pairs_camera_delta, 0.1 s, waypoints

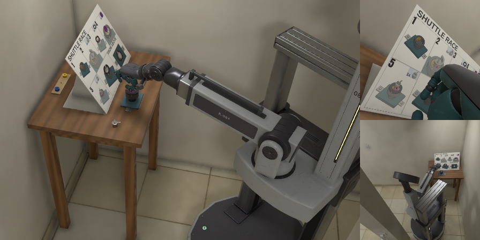R -232 -143 1917, -33 54 77, -75 -65 13, 6, tips 17 30 104, 18 65 105, 6 36 86, -8 31 78, -18 32 70. Base. Camera 1377, 6 -71 -70

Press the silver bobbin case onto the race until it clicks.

position x=-14 y=+37 z=-17 rotation rx=-5.9 ry=+7.8 rz=+10.6 grip=-4 thumb thumb_x=+0 thumb_y=+3 thumb_z=-1 index index_x=+0 index_y=-4 index_z=-2 middle middle_x=+0 middle_y=+0 middle_z=-1 ring ring_x=-1 ring_y=+0 ring_z=-1 little little_x=+0 little_y=+0 little_z=-1 | base forward=+0 left=+0 turn_left=+0.0
